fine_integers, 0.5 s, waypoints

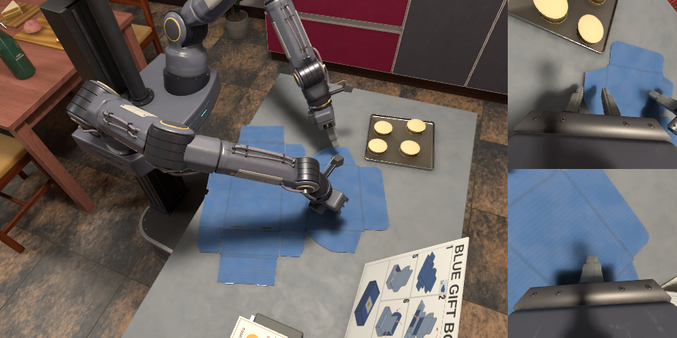R 691 -49 867, 29 31 -91, 95 -22 23, 0. L 602 152 906, 46 -11 -88, 39 -86 32, 34. Base. Camera 830 -575 1759, -37 48 -79, 86 50 -10
69120,-4946,86742,-23169,-19305,-6630,0,60244,15223,90614,27585,6904,6342,3447,0,0,0

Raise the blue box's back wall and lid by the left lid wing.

68698,-4728,85287,-23111,-19269,-6344,0,60529,14671,87474,26966,6880,6471,3446,-4,13,0
